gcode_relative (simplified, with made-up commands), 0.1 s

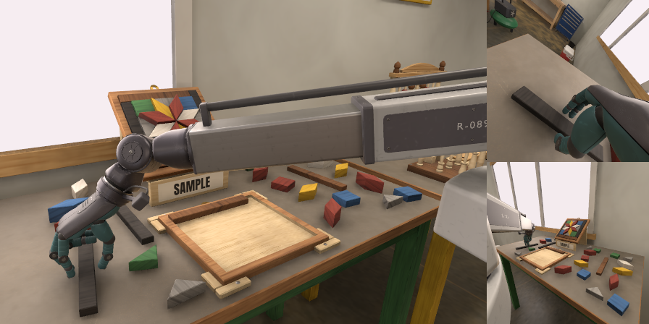R 388 747 863, 0 0 -100, 2 100 0, 38, tips 15 20 122, 24 72 123, 6 74 123, -9 31 79, -18 32 70. Base. Camera -238 728 1281, 85 -39 -34, -40 -91 5

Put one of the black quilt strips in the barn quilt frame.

G91 G1 X0.0 Y0.0 Z0.0 A0.0 B0.0 C0.0 S24.3
M100 (thumb) 0.0 0.9 0.0
